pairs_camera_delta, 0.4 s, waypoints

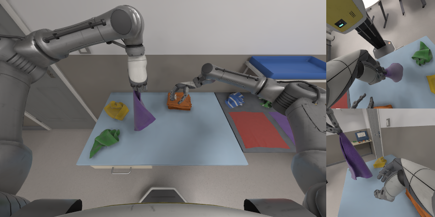R 78 -50 670, -41 89 20, -79 -46 41, 34, tips 14 26 134, 25 76 135, 6 76 135, -11 76 131. L -113 -96 495, -8 28 96, -16 -95 27, 0, tips 18 -48 134, 27 -57 137, 6 -47 133, -12 -51 131. Base. Head 0 48. Camera 1499, 0 -67 -75

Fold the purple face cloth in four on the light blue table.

R: position x=-15 y=+18 z=-15 rotation rx=-0.9 ry=+2.8 rz=+5.2 grip=-4 thumb thumb_x=+0 thumb_y=+5 thumb_z=-1 index index_x=+0 index_y=-2 index_z=-1 middle middle_x=+0 middle_y=-2 middle_z=-1 ring ring_x=+0 ring_y=-2 ring_z=+0 | L: position x=+0 y=+0 z=+0 thumb thumb_x=+6 thumb_y=-38 thumb_z=-22 index index_x=-9 index_y=+27 index_z=-13 middle middle_x=-1 middle_y=+8 middle_z=-5 ring ring_x=+0 ring_y=-1 ring_z=+0 | base forward=+0 left=+0 turn_left=+0.0
